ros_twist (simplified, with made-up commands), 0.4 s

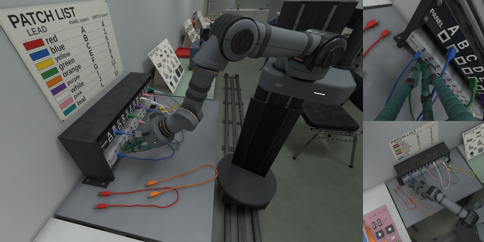R 582 -454 90, 28 -73 -62, 24 -57 78, 17. Base. Camera 843 -49 576, -66 -41 -63, -52 86 -1

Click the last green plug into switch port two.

twist: {linear: {x: 0.004, y: -0.015, z: -0.001}, angular: {x: 0.00, y: 0.00, z: 0.00}}
gripper: {position: 0.000}
cmd_vel: {linear: {x: 0.000, y: 0.000}, angular: {z: 0.000}}
